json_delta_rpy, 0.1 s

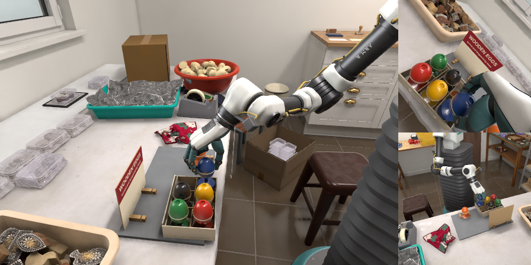R 449 -413 116, 0 2 -100, 90 -43 -1, 40, tips 15 18 124, 24 74 125, 7 73 125, -10 43 56, -22 42 51. Base. Camera 759 5 546, -49 -70 -52, -81 58 -2

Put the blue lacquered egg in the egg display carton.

{"arm": {"position": {"x": -0.7, "y": -0.3, "z": -2.8}, "grip": 0.26}}
